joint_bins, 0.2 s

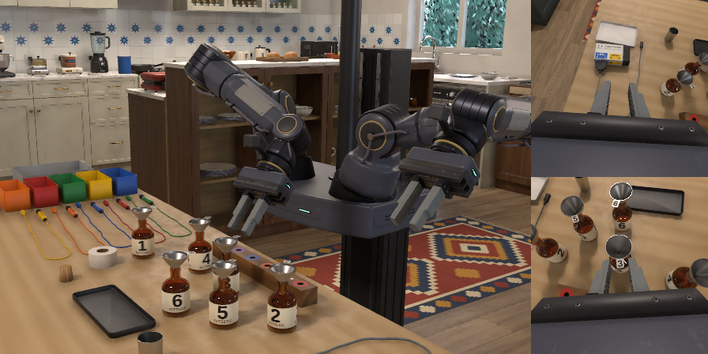R joints -27 74 41 83 72 -68 101, 499 221 127, 69 12 -72, 17 -99 0, 26. L joints -76 -61 -77 90 110 -50 -14, 461 586 221, 74 0 -67, 0 -100 0, 26. Torso joints 541. Camera 1227 1161 499, -63 -75 -22, -77 64 1

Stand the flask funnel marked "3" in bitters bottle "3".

125 116 134 138 137 120 129 59 128 128 128 128 128 128 128 59 128
